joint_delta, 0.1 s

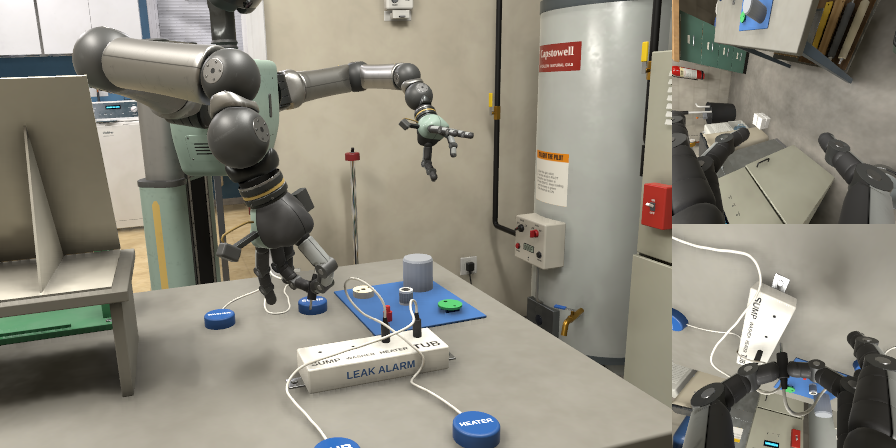R joints -10 103 -4 73 -63 32 -66, 459 -668 114, 31 21 -93, -83 54 -15, 6, tips 0 -14 129, 23 77 145, 0 10 131, -23 89 140. L joints 103 60 -101 115 -43 10 103, 573 123 181, 33 -62 -71, -54 50 -68, 80, tips 0 50 145, 23 -103 129, 0 -48 146, -23 -103 129. Torso joints 616. Base. Camera 694 -1409 391, -25 94 -23, 97 25 -4

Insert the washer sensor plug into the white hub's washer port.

R330504576387612686578494t500522482i500500501m500467467r500500500 L501500500500499501500501t500500500i500500500m500500500r500500500 B500500500
